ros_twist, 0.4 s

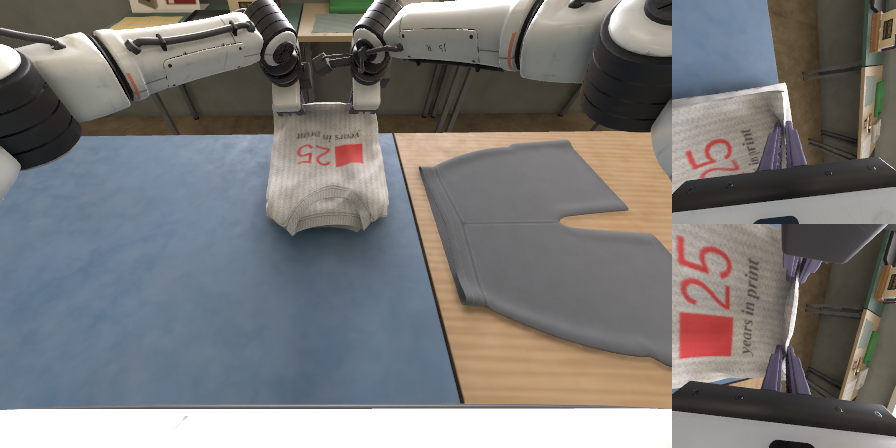R 755 -45 157, 64 7 -77, 77 3 64, 7. L 751 88 157, 64 -2 -76, 76 2 64, 7. Base. Head 0 53. Camera 145 0 484, 61 0 -80, 0 -100 0

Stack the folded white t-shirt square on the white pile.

right_twist: {linear: {x: 0.038, y: 0.000, z: -0.034}, angular: {x: 0.02, y: -0.06, z: 0.00}}
right_gripper: {position: 0.008}
left_twist: {linear: {x: 0.037, y: 0.003, z: -0.034}, angular: {x: 0.00, y: -0.06, z: 0.00}}
left_gripper: {position: 0.007}
cmd_vel: {linear: {x: 0.000, y: 0.000}, angular: {z: 0.000}}
head: {pan: 0.00, tilt: 0.00}
